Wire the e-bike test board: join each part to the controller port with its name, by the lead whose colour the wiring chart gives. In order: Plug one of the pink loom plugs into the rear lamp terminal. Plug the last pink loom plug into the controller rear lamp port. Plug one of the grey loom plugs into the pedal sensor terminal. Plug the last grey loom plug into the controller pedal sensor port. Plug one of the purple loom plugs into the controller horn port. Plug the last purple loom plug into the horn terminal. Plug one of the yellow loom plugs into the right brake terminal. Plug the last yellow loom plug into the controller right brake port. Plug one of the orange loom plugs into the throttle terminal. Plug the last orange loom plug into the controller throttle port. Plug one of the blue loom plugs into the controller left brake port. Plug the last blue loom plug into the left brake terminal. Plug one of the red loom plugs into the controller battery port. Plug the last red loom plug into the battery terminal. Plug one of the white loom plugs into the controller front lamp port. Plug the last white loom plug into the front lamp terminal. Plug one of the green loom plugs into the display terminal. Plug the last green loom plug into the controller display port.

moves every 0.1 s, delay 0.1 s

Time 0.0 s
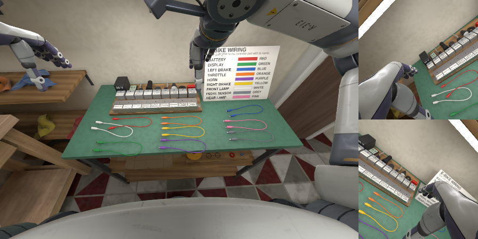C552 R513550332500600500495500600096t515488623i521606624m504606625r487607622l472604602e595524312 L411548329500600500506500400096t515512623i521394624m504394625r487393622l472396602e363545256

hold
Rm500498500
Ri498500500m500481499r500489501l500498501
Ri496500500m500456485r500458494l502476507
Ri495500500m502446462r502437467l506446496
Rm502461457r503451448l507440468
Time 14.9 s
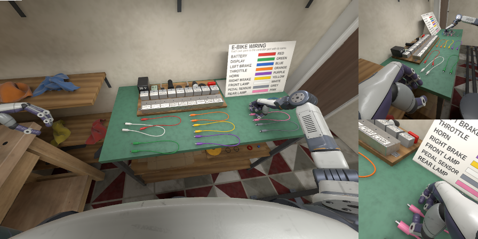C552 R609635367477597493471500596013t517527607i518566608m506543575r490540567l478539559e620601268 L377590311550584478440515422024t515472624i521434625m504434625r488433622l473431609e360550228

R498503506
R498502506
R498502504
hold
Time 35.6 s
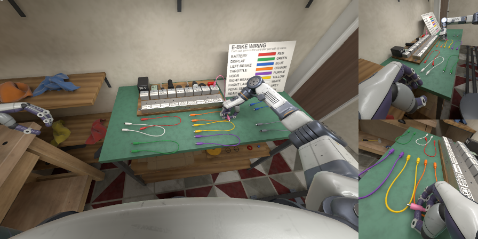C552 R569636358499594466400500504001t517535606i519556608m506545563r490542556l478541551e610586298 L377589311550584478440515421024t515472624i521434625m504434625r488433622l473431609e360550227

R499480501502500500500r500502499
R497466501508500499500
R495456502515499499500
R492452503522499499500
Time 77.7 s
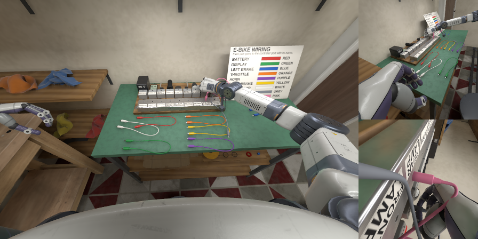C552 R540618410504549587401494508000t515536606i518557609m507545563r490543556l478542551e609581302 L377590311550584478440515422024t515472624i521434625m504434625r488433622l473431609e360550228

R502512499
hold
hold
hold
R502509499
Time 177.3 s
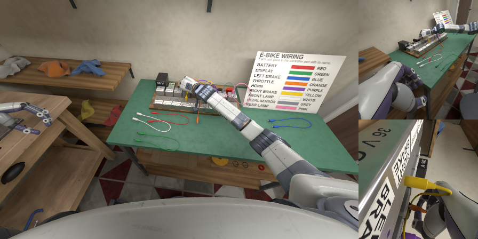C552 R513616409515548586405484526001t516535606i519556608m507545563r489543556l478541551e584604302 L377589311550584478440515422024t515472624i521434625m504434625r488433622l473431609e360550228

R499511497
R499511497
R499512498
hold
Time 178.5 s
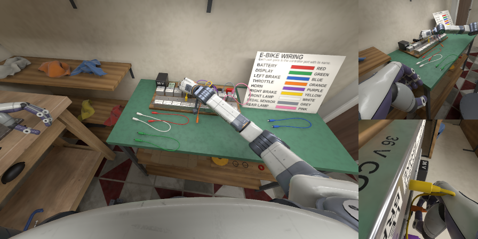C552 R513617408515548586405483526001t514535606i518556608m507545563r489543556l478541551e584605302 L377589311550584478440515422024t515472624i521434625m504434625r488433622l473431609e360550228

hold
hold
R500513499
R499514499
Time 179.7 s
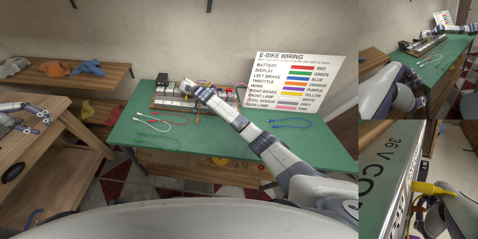C552 R512618408515548587405483525001t513535606i518556609m507545563r489543556l478541551e584605302 L377589311550584478440515422024t515472624i521434625m504434625r488433622l473431609e360550228

hold
hold
hold
R500513500
R500511500
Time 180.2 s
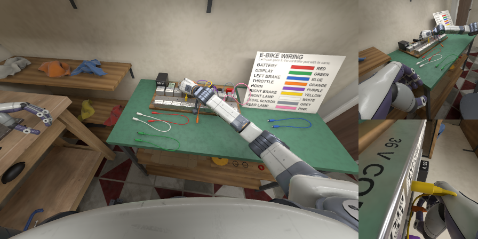C552 R512618408515548587405483525001t513535606i518556609m507545563r489543556l478541551e584605302 L377589311550584478440515422024t515472624i521434625m504434625r488433622l473431609e360550228

R500508500
R500506500
R500504500
R500501500
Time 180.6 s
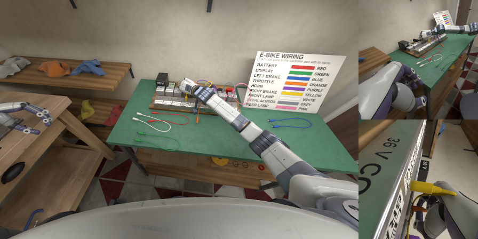C552 R513617408515549586405484526001t513535606i518556609m507545563r489543556l478541551e584605302 L377589311550584478440515422024t515472624i521434625m504434625r488433622l473431609e360550228

R500499500
R499498499
R499498499
R499498499
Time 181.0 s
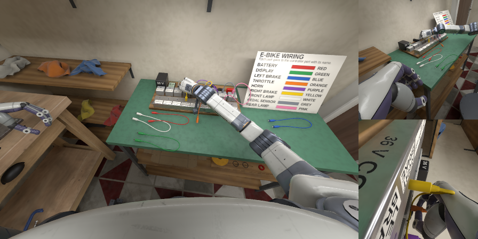C552 R513617407515549586405484526001t515535606i519556609m507545563r489543556l478541551e585604301 L377589311550584478440515421024t515472624i521434625m504434625r488433622l473431609e360550227

hold
hold
hold
R499496499
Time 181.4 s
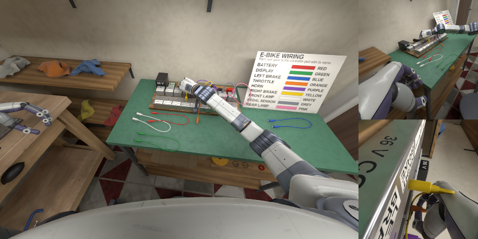C552 R513617407515549586405484526001t515535606i519556609m507545563r489543556l478541551e585604301 L377589311550584478440515421024t515472624i521434625m504434625r488433622l473431609e360550227

R499493499
R499489499
R499485499t503520487
R499479497
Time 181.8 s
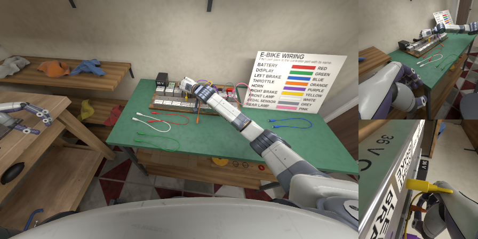C552 R513614407515549586405484526001t516535606i519556609m507545563r489543556l478541551e585603302 L377589311550584478440515421024t515472624i521434625m504434625r488433622l473431609e360550227

R500481495
R501482494t502516491i503484489r500501499
R502483492t501511494i502488493m500500499l500501499
R502483489t501509495i502490494
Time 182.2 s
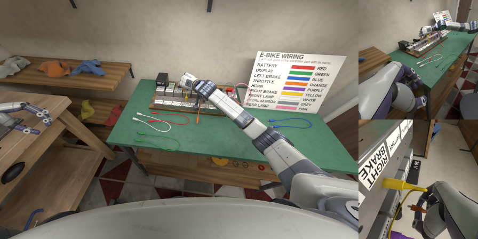C552 R513607405515549586405484526001t515535606i521556609m507545562r490544555l478542551e587601303 L377589311550584478440515421024t515472624i521434625m504434625r488433622l473431609e360550227

R501485487
R500490488i498491495
R500497491
R500503496
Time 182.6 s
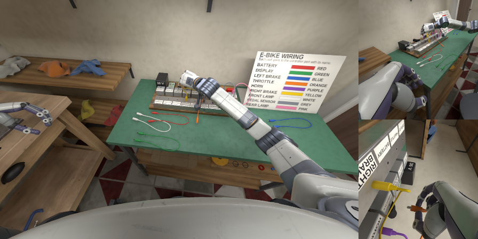C552 R513603401515549586405484526001t514535606i520556609m507545562r490544555l477542550e589601302 L377589311550584478440515421024t515472624i521434625m504434625r488433622l473431609e360550228

R500506499
R500509503
R500511506
R499513508
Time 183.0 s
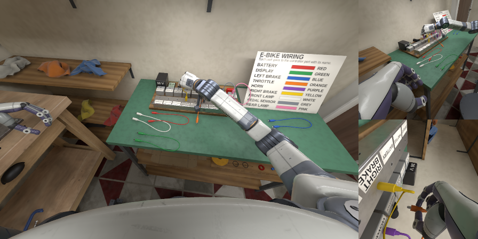C552 R513606401515549586405484526001t515535606i520556609m507545562r490544555l477542550e589602301 L377589311550584478440515422024t515472624i521434625m504434625r488433622l473431609e360550228

R499514509
R499513509
R500512509
R500510508
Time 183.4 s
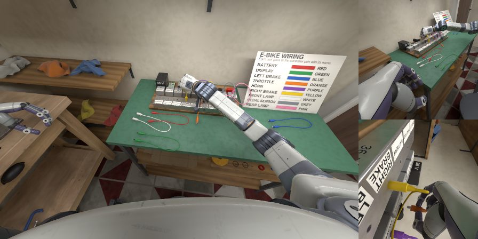C552 R513611405515549586405484526001t515535606i520556609m507545562r490544555l477542550e587603302 L377589311550584478440515422024t515472624i521434625m504434625r488433622l473431609e360550227

R500508507
hold
R499501502
hold
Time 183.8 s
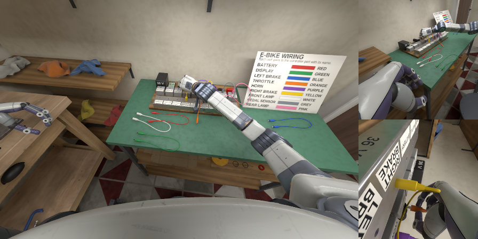C552 R513613407515549586405484526001t515535606i520556609m507545562r490544555l477542550e586603302 L377589311550584478440515422024t515472624i521434625m504434625r488433622l473431609e360550227

hold
hold
R503502502501500507500
R505503504502500515500
R506504505503500519500
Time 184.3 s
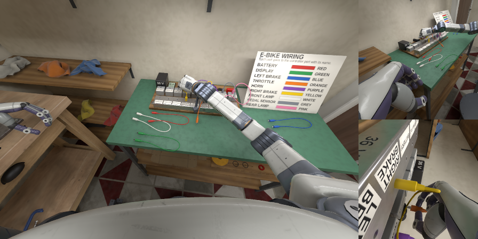C552 R513613407512549586406479526001t515535606i520556609m507545562r490544555l477542550e586605300 L377589311550584478440515421024t515472624i521434625m504434625r488433622l473431609e360550227

R505503504504500518500
R503504502503500512500
R502504501
R500504500
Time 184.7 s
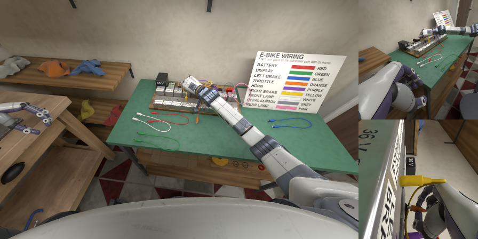C552 R514614409502547588412459524001t514535606i520556609m507545562r490544555l477542550e585609297 L377589311550584478440515421024t515472624i521434625m504434625r488433622l473431609e360550227

R500504500
R500504500
R500504500
hold
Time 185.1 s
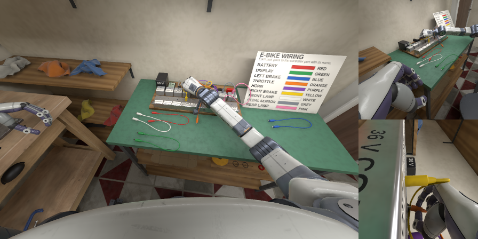C552 R514616409502547588412459524001t515535606i520556609m507545562r490544555l477542550e585609296 L377589311550584478440515422024t515472624i521434625m504434625r488433622l473431609e360550228

R500503500t503512493i501489493m500500501r500500501l501499501
Rt503514492i501487492
Rt503516491i499485491
Rt504517490i498484489
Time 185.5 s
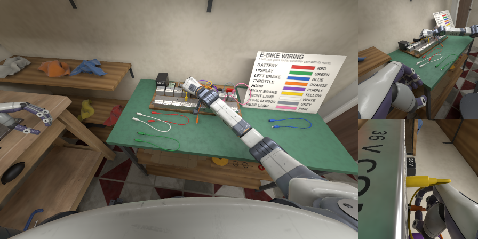C552 R514616409502547588412459524000t514535606i521556609m507545562r490544556l478542551e585610296 L377589311550584478440515422024t515472624i521434625m504434625r488433622l473431609e360550228

Rt505519488i502481487
Rt505514492i502485491r500500499l500501499
Rt505515491
Rt505517490i503483489
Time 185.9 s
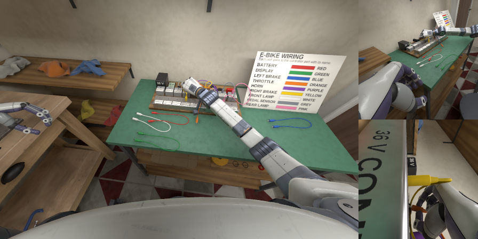C552 R514616409502547588412459524000t514535606i519556609m507545563r490544556l478542551e585610296 L377589311550584478440515422024t515472624i521434625m504434625r488433622l473431609e360550228

Rt506519488i504481487
hold
R499499501
R499497501500500498500
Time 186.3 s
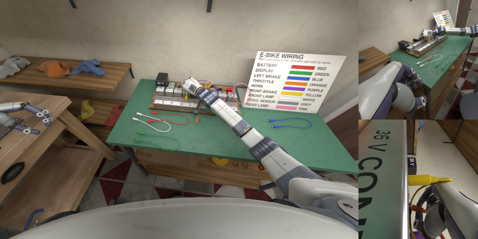C552 R514616409502547588412459524000t514535606i518556609m507545563r490543555l477542550e585609296 L377589311550584478440515422024t515472624i521434625m504434625r488433622l473431609e360550228

R498496501500500496500
R497495501500500493500
R497497502500500490500t504519488
R497499502500500488500t503515491i503485491
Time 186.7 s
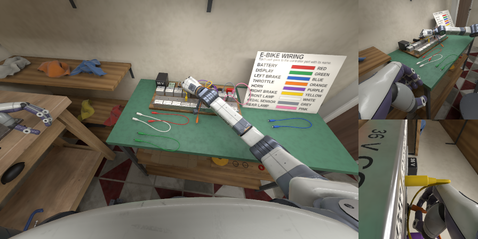C552 R514615409505547588410465524000t515535606i518556609m507545563r490543555l477542550e585607298 L377589311550584478440515422024t515472624i521434625m504434625r488433622l473431609e360550227

R498500504500500488500t502511494i502489494m500500499
R498500505499500490500t503509495i502490495
R498500505499500493500
R498500504499500496500t502510495i502490494
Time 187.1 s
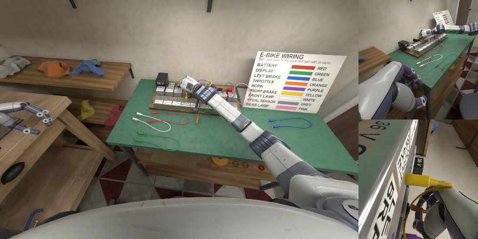C552 R513615410512546588405479524001t515535606i519556609m507545562r490543555l477542550e584604302 L377589311550584478440515422024t515472624i521434625m504434625r488433622l473431609e360550227

R499500502500500498500
hold
R500501499
R500500497
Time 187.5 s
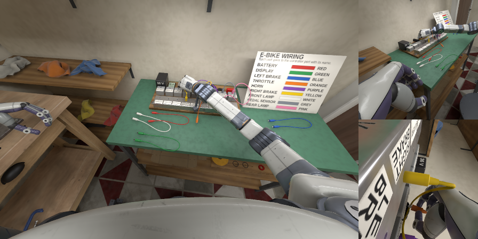C552 R513615411514546588405482525001t515535606i518556609m507545562r490543555l477542550e584603303 L377589311550584478440515422024t515472624i521434625m504434625r488433622l473431609e360550227

R500500495
R500499494
R500499495
hold
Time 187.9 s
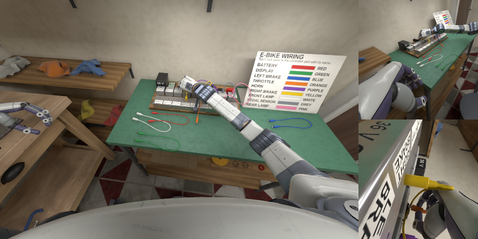C552 R513615409514546588405482524001t515535606i518556609m507545562r490543555l477542550e585604302 L377589311550584478440515422024t515472624i521434625m504434625r488433622l473431609e360550227

hold
hold
R501500500
R502500499
R502501499
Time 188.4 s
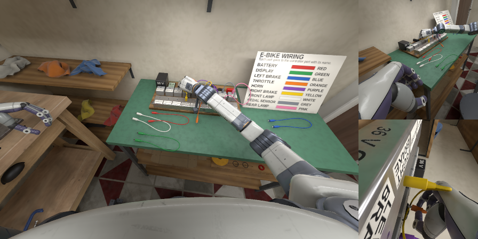C552 R513615409514546588405482525001t515535606i518556609m507545562r490543555l477542550e585604301 L377589311550584478440515421024t515472624i521434625m504434625r488433622l473431609e360550227

hold
R501502500
R500503500
R500504500
